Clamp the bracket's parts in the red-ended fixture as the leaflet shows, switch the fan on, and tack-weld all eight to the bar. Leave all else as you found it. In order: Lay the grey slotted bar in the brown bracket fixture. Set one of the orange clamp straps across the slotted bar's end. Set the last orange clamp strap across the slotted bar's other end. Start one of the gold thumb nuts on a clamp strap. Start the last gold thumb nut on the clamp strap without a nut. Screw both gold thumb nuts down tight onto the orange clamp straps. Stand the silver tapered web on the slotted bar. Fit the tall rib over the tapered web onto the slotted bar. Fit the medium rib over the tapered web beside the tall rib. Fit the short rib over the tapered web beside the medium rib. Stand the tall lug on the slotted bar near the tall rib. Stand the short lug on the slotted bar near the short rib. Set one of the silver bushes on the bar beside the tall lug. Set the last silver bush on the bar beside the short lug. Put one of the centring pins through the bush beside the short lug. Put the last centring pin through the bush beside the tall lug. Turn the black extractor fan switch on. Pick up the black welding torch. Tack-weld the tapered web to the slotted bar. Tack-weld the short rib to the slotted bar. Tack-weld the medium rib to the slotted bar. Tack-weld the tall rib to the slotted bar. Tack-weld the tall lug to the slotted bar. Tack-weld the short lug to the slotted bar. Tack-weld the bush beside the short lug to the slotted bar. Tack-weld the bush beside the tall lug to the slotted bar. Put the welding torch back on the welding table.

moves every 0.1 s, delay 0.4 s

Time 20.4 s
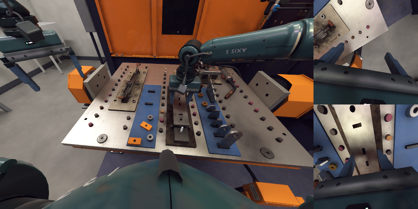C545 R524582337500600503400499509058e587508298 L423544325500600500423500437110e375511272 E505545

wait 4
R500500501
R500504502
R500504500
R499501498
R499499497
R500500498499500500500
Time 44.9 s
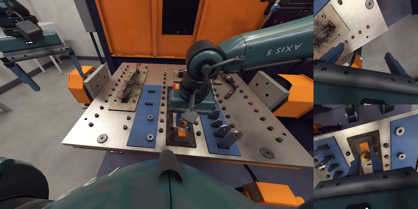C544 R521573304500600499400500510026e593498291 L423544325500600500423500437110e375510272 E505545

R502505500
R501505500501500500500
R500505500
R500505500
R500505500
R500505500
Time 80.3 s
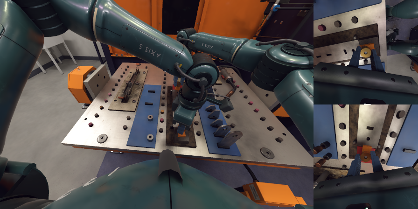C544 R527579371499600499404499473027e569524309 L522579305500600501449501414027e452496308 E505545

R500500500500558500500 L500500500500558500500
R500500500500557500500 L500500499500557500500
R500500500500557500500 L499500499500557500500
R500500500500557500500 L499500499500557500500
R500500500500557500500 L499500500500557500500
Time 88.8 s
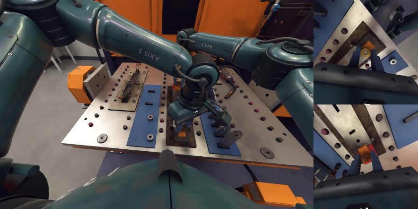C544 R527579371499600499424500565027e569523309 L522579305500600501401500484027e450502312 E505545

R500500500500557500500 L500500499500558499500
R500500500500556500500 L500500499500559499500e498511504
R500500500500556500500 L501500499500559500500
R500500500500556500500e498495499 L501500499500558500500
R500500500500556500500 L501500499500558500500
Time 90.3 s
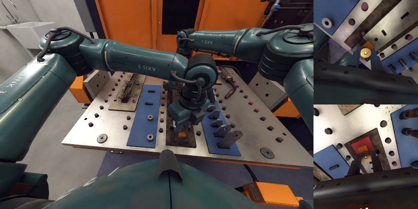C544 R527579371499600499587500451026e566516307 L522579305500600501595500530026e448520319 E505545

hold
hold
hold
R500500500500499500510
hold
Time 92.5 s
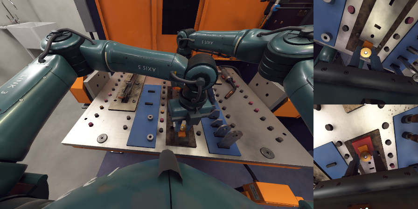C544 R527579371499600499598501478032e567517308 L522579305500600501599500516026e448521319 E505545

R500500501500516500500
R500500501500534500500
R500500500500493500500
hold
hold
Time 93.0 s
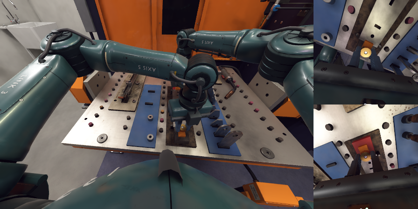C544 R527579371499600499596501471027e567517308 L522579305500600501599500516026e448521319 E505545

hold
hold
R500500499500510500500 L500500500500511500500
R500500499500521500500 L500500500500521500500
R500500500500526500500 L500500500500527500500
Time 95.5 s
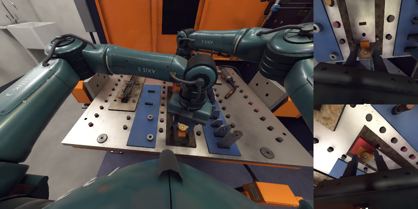C544 R527579371499600500569500428042e567516307 L522579305500600501591500460038e448523319 E505545

R509475497500496500478 L487472506501496499500
R522478494500490500500 L471474513502491498500
R533487492499485500500 L459480518502487498500
R537495491499483500500 L453485521502485498500
R537499490500482500500e533494488 L452488521502485497500e445496489
R538500490500482501500e532495487 L451490522502485497500e446497485
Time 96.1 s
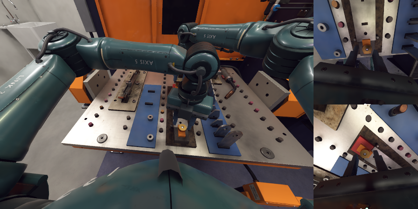C544 R531571370499600500574501433027e570512306 L516570308502600503594499465038e441519319 E505545

R538499490500483501500 L451490522503485498500
R538500490499483500500 L451490522503485498500
R537500490499483500500 L451489522503485498500
R537500490500483500500 L450489521502485498500
R533500492500485500500 L451489522503485498500
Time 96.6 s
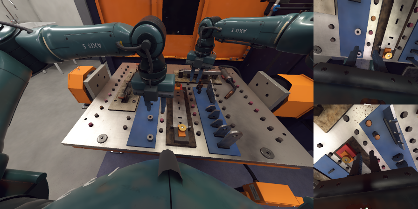C544 R551570365498600500591502460020e588510299 L490563319506600508600495491038e413518312 E505545

R525499494500488500500 L451489522503485498500
R514500496499493500500 L450489522504485499500e469503472
R506500498500497499500 L450489522504485499500e473502472
L450489522504485499500e477503474
R500500500500500500500 L450489523503485499500
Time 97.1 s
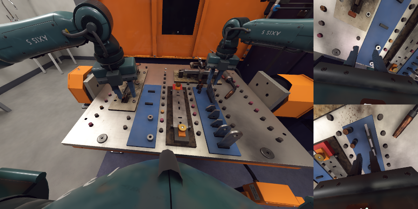C544 R569569361498600499599502487020e600511292 L464557330507599515598490518038e391521299 E505545

L450488523504485499500
L451489522504485499500
L456490519504486499500
L466493515502489500500
L479496509501494500500
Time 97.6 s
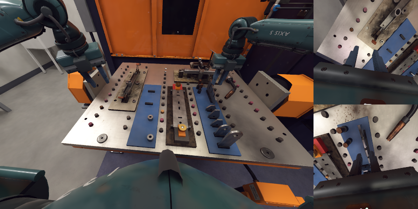C544 R570569360498600499599502489020e601511292 L441552340505597522590486541038e379523286 E505545

L491498504501498500500
hold
hold
hold
hold
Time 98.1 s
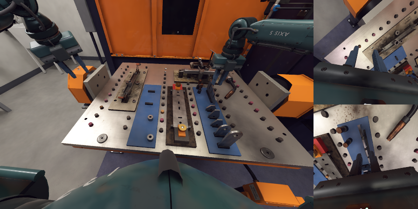C544 R570569360498600499599502489020e601511292 L423548348502596527581482556038e376525281 E505545

R501509502
R501519503501499499500
R501525503
R500524501
R500523500
R500520500
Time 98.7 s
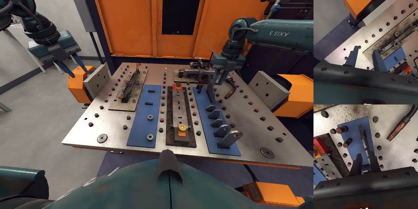C544 R570572361498600499599501489020e601513292 L423548348502596527581482556038e376525281 E505545

R500512500
hold
hold
R500500500500500500480
hold
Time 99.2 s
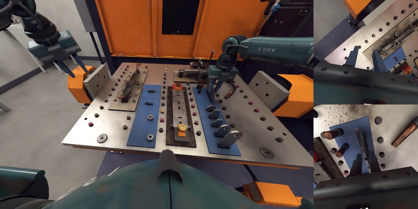C544 R570583361499600500600501490020e601517293 L423548348502596527581482556038e376525281 E505545

hold
hold
hold
hold
R500499500
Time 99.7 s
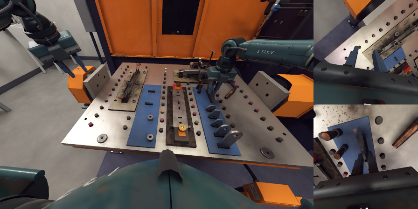C544 R570584361499600500599501490006e602517293 L423548348502596527581482556038e376525281 E505545

R500493500
R500485500
R500476500
R498470499
R489466495e495482497
R477468490e493480497
R465480483
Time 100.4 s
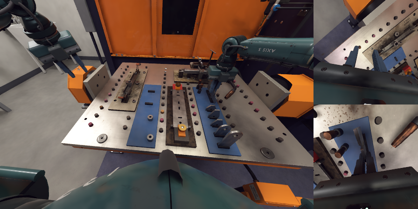C544 R570579361499600500600501490006e601515293 L423548348502596527581482556038e376524281 E505545

R457495479
R453503477
R452503477500501501500
R453502477
R453503477
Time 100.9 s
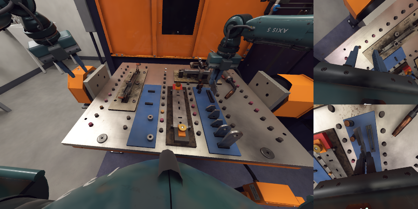C544 R557567355500600500600500490006e599508292 L423548348502596527581482556038e376525281 E505545

R454504478e479491508
R457506479
R470511485
R484515492
R495512498
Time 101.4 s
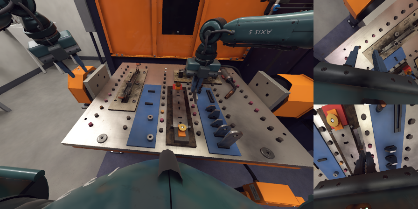C545 R533569343499600500599501489006e591504295 L423548348502596527581482556038e376525281 E505545

hold
hold
hold
R500500499
R500501497500500499500
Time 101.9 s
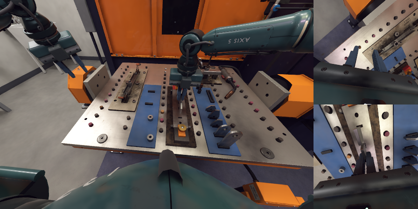C544 R524575338499600499599501489006e586505298 L423548348502596527581482556038e376525281 E505545

R500503497
R500504498
R500505499
R500505500
R500505500
R500505500
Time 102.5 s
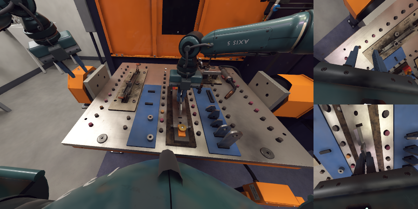C544 R524576337500600499599500489006e586505298 L423548348502596527581482556038e376525281 E505545

R500504500
hold
hold
R500499500
hold
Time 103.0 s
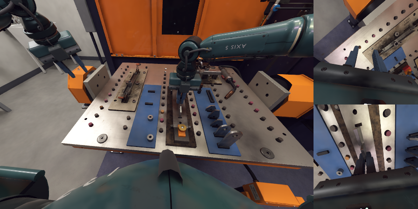C544 R524579337500600499599500489006e586506298 L423548348502596527581482556038e376525281 E505545

hold
hold
R500500500500500500514
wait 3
R500500500
R500490500
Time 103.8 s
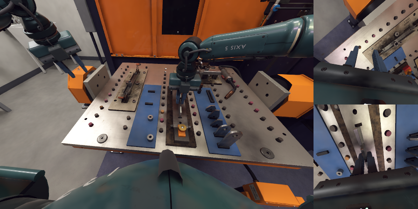C544 R524579337500600499599500489019e586506298 L423548348502596527581482556038e376525281 E505545

R500477500
R503466499500497500500
R507463497500492500500
R514476495500484500500
R521494493500477500500
R525505492499472500500
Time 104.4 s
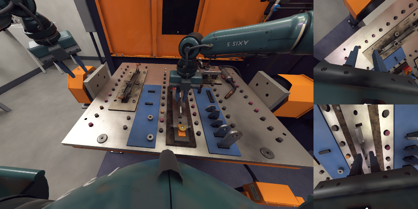C544 R524570337500600500600500491020e587503297 L423548348502596527581482556038e376525281 E505545

R526507491499471500500
R526507491500471500500
R526507491500471500500e522507487
R525507491500471500500
R525507491500471500500
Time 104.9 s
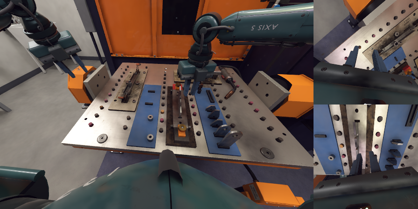C544 R535566334500600499595501531020e597505291 L423548348502596527581482556038e376525281 E505545

R526507492500471499500
R526507492500471499500
R525506491499470500500
R525506491499470500500
R524506492500473500500
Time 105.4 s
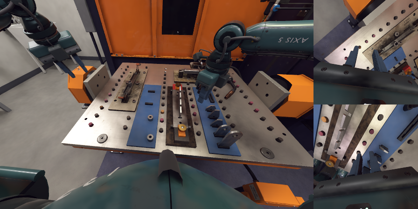C544 R547569330500600500570500571020e609510284 L423548348502596527581482556038e376525281 E505545

R521506493500476500500
R516504495500481500500
R511503496500487500500e505500492
R506502498e503499495
R502500499500498500500
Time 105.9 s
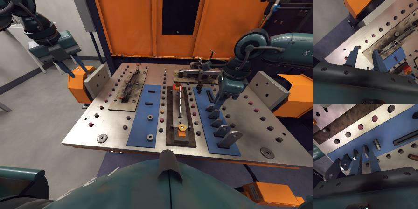C544 R560572325500600500526500597020e618516276 L423548348502596527581482556038e376525281 E505545

hold
hold
hold
R501508502
R502515502
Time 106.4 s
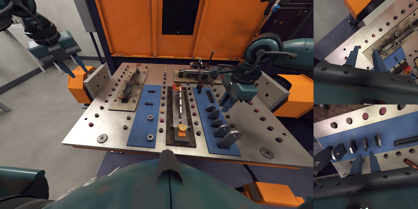C544 R564574324500600500510500600020e620516273 L423548348502596527581482556038e376525281 E505545

R501520501
R500520500
R500519500
R500517500
R500510500
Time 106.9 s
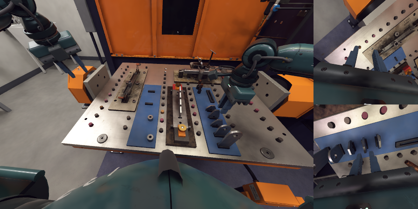C544 R565579325500600500510500599020e620518274 L423548348502596527581482556038e376525281 E505545

hold
R500500500
R500500500500500500480
hold
hold
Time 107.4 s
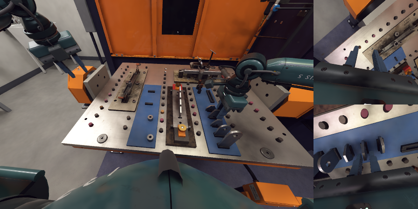C544 R565585325500600500510500599020e620521275 L423548348502596527581482556038e376525281 E505545

hold
hold
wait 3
R500499500
R500493500
R500486501
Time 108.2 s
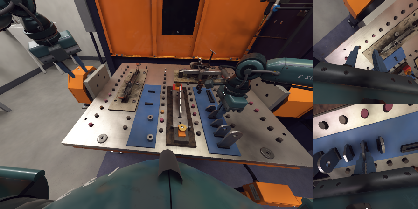C544 R565585325500600500510500599006e620521275 L423548348502596527581482556038e376525281 E505545

R498479502
R494475504
R482476511e485483514
R471478518e476483524
R463481523500501500500e470485530
R462483524
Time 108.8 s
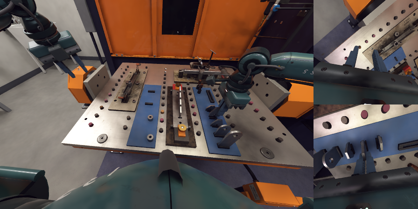C544 R564578325500600500510500599006e619518275 L423548348502596527581482556038e376525281 E505545

R461485525
R461485525
R462485524
R464486522501500500500
R473494516
